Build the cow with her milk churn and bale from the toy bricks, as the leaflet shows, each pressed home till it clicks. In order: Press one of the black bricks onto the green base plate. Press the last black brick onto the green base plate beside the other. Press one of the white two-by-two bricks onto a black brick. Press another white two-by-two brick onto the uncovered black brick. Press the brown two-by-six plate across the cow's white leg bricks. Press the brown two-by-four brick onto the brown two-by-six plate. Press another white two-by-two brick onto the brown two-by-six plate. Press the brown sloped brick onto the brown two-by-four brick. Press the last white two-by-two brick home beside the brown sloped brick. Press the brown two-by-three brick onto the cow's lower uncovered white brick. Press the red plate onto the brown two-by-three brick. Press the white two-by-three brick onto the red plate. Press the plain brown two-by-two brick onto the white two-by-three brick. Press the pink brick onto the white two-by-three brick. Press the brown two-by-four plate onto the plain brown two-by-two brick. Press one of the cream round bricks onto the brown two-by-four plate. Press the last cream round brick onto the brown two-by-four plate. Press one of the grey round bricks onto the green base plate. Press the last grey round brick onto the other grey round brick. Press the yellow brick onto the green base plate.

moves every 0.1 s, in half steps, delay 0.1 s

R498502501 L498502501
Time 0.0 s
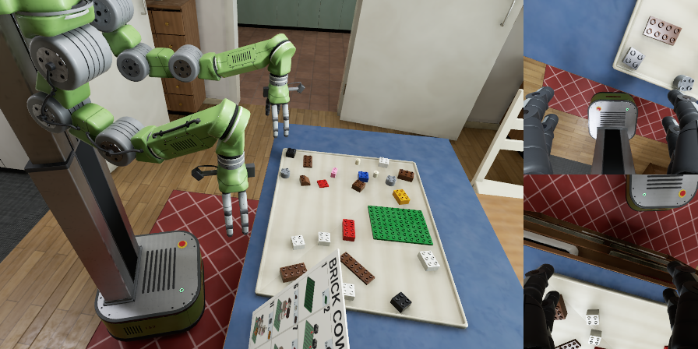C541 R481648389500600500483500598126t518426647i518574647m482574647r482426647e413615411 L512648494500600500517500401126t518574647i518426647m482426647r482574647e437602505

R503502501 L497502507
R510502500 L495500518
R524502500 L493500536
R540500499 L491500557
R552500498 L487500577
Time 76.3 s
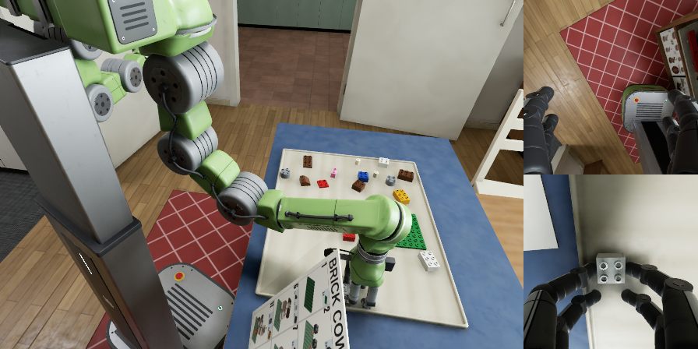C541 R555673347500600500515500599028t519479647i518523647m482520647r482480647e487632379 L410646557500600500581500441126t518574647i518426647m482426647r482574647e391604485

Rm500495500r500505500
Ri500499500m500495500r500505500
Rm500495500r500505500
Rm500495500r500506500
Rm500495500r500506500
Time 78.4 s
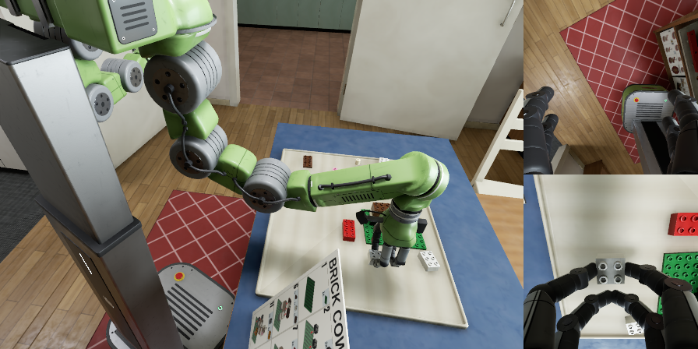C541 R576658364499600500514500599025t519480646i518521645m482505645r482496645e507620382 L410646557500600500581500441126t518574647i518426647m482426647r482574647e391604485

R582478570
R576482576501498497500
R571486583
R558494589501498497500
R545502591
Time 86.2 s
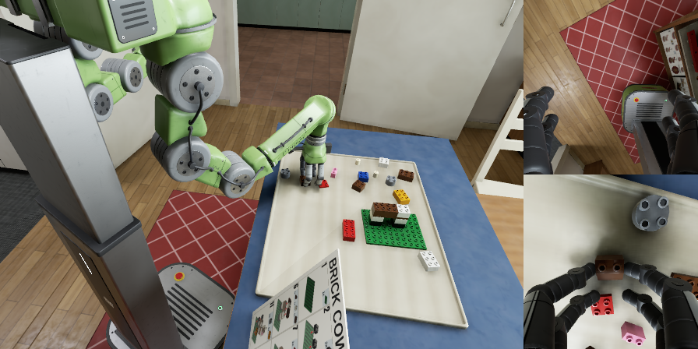C541 R539673448500600500491500600029t519477647i518522647m482521646r482479646e479635405 L410646557500600500581500441126t518574647i518426647m482426647r482574647e391604485

Rm500496500r500504500
Rm500496500r500504500
Rm500496500r500504500
Rm500496500r500504500
Rm500496500r500504500
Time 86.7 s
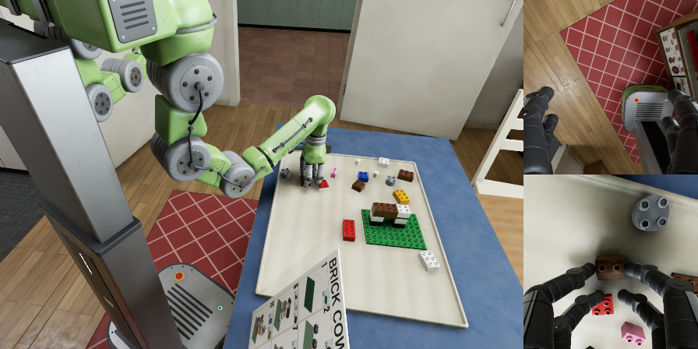C541 R539673448500600500491500600032t519475646i518523646m482515646r482485646e479635405 L410646557500600500581500441126t518574647i518426647m482426647r482574647e391604485

Rm500496500r500504500
Rm500496500r500504500
Rm500496500r500504500
Rm500496500r500504500
Rm500495500r500504500
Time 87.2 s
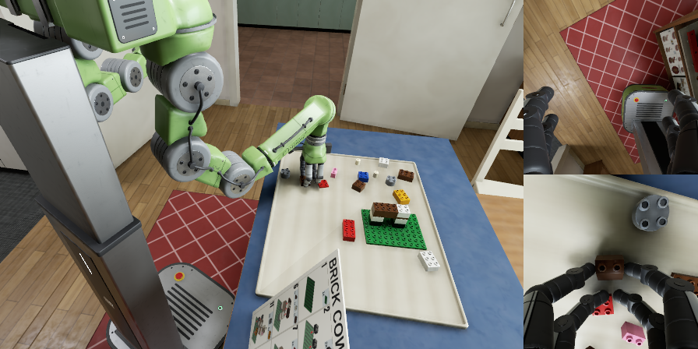C541 R539673448500600500491500600032t519475646i518523646m482509646r482491646e479635405 L410646557500600500581500441126t518574647i518426647m482426647r482574647e391604485

Rm500495500r500504500
Rt500505499i500493498m500493497r500507497
Rt500518494i500474490m500476486r500524486
Rt500500501i500501501m500498500r500503500
Rt500511496i500485495m500483491r500517492
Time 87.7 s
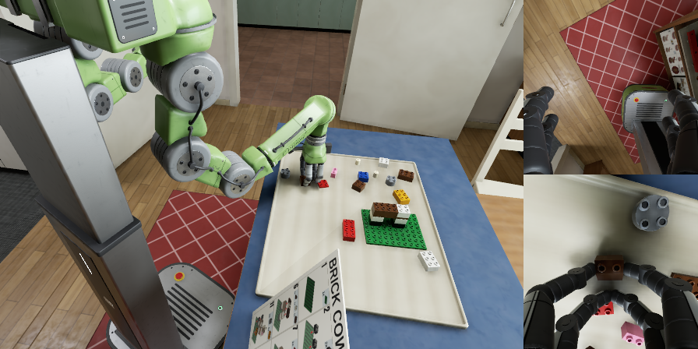C541 R539673448500600500491500600027t519477646i518520646m482505646r482494646e479635405 L410646557500600500581500441126t518574647i518426647m482426647r482574647e391604485

Rt500524489i500468484m500467478r500532479
Rt500532483i500457473m500458465r500541466
R501500497500498500500m500459466
R504488492500488500500i500457474m500458466r500541467
R508474487500478500500m500459467
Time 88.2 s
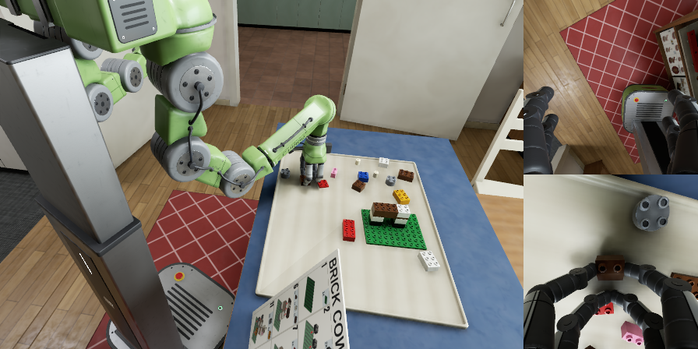C541 R539673447500600500489500599025t519480645i518520645m482504646r482495645e479635405 L410646557500600500581500441126t518574647i518426647m482426647r482574647e391604485

R515470483500468500500t499530485
R517474479500462500500
R517480479500460500500
R519482478500460500500
R519484478499460498500
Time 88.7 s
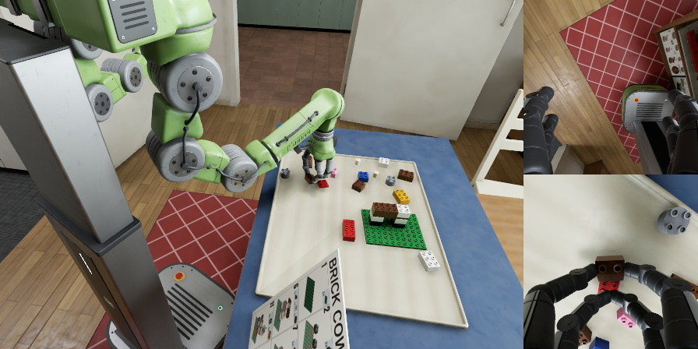C541 R543666443500600500460499592025t518480645i518520645m482504646r482495645e481630404 L410646557500600500581500441126t518574647i518426647m482426647r482574647e391604485

R518486476499460498500
R517486479500460500500
R517486479500460500500
R517488479500460500500
R518490476499460498500
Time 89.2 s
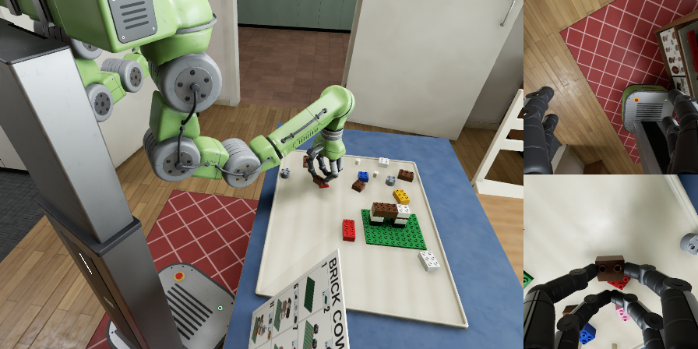C541 R548661437500600500427500569025t518480645i518520645m482504646r482495645e483624403 L410646557500600500581500441126t518574647i518426647m482426647r482574647e391604485

R519488478499460498500
R517488479500460500500
R517490479500460500500
R518490476500460500500
R518490476499460498500
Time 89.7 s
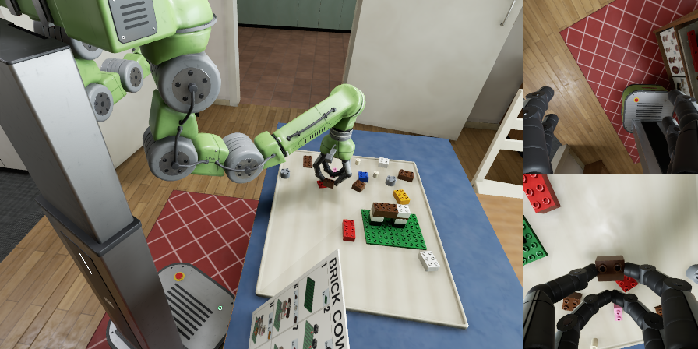C541 R553659432500600500409500542025t518480645i518520645m482504646r482495645e485620402 L410646557500600500581500441126t518574647i518426647m482426647r482574647e391604485

R517490479499460498500
R517492479500460500500
R519492478500460500500
R519492478500460500500
R516492477499460498500
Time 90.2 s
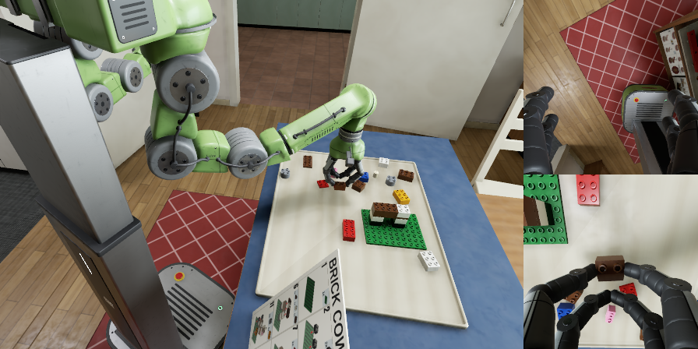C541 R558655426499600500400499504025t518480645i518520645m482504646r482495645e488615401 L410646557500600500581500441126t518574647i518426647m482426647r482574647e391604485

R516492477499460498500t501530485i499457474
R516492477502460499500i499457474
R517494479500460500500i499457474
R519494478500460500500i499457474
R519494478500460500500i499457474
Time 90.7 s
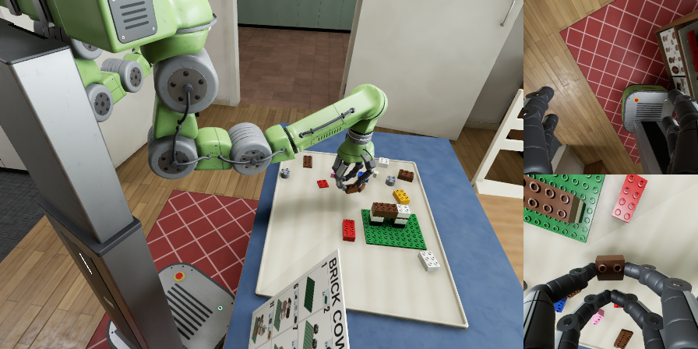C541 R563653420500600500405499468025t519480645i518520645m482504646r482495645e491611400 L410646557500600500581500441126t518574647i518426647m482426647r482574647e391604485

R517494479500460500500i499457474
R516494477499460498500i499457474
R516494477501460497500i499457474
R516496477502460499500i499457474
R517496479500460500500i499457474
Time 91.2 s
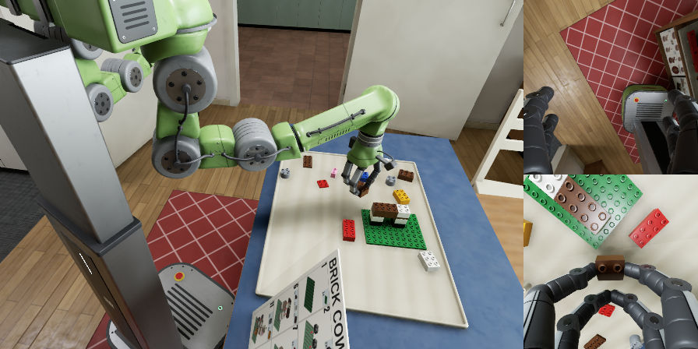C541 R567652415500600500423500436025t519480645i518520645m482504646r482495645e494607399 L410646557500600500581500441126t518574647i518426647m482426647r482574647e391604485

R519496478499460498500i499457474e519492496
R519498478499458498500i499457474e519496496
R516500477500458500500i499457474e518492495
R516498477500460500500i499457474e517484496
R516500477500460500500i499457474e515486494
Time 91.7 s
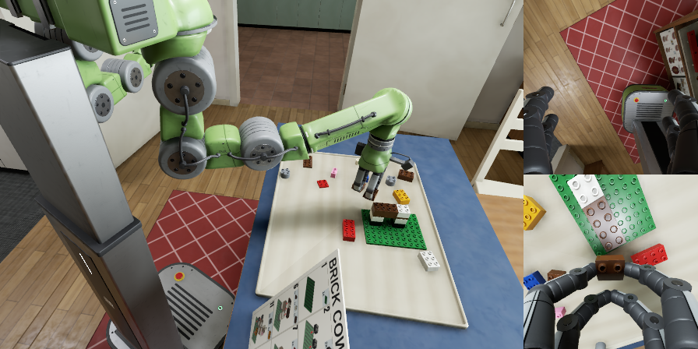C541 R572651409500600500451500413025t519480645i518520645m482504646r482495645e498606398 L410646557500600500581500441126t518574647i518426647m482426647r482574647e391604485

R516502477499460498500i499457474
R517506479499460498500i499457474
R517510479500462500500i499457474
R513516484500468500500i499457474
R508520487502476499500i499457474
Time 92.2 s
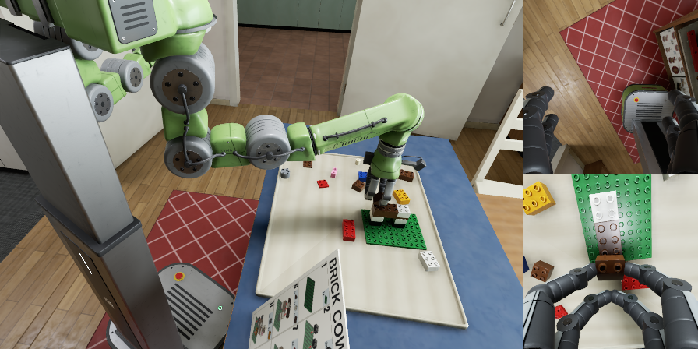C541 R577652404499600500483499401025t519480645i518520645m482504646r482495645e501604396 L410646557500600500581500441126t518574647i518426647m482426647r482574647e391604485

R503516493i499457474
R499506496499496498500i499457474
Ri499457474
Ri499457474
Ri499457474
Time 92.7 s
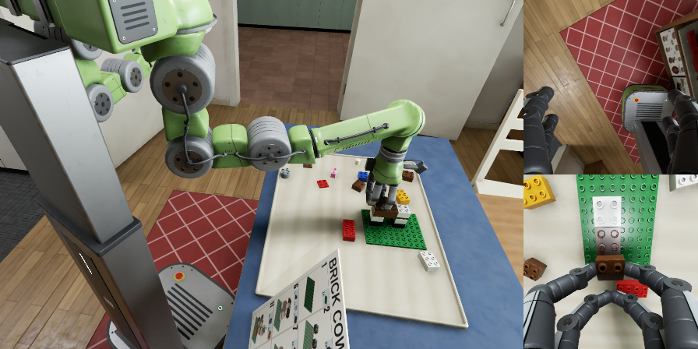C541 R577654403500600499488499401025t519480645i518520645m482504646r482495645e501605396 L410646557500600500581500441126t518574647i518426647m482426647r482574647e391604485

Ri499457474
Rt500529486i499457474
Ri499457473
R497500499
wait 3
R500502500
R500502500503498501500
R498504501
R497506499
